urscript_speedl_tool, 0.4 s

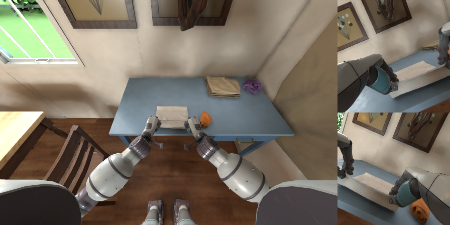R 124 665 405, -21 85 49, 0 -50 87, 0, tips 21 45 155, 30 63 155, 6 62 155. L -72 662 411, 21 85 49, 1 50 -87, 0, tips 21 -47 154, 32 -65 156, 6 -64 155. Base. Head 0 52. Camera 1543, 0 79 61, 100 0 0

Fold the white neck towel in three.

speedl(in_tool([0.004, 0.103, -0.012, 0.59, -0.01, 0.13]), a=5) # right
rq_move(255) # right
set_thumb([0.000, 0.000, 0.000]) # right
set_index([0.000, 0.000, 0.000]) # right
set_middle([0.000, 0.000, 0.000]) # right
speedl(in_tool([0.003, -0.103, -0.011, -0.58, 0.00, -0.12]), a=5) # left
rq_move(255) # left
set_thumb([0.000, 0.000, 0.000]) # left
set_index([0.000, 0.000, 0.000]) # left
set_middle([0.000, 0.000, 0.000]) # left
set_base([0.000, 0.000, 0.000])
set_head([0.00, 0.00])
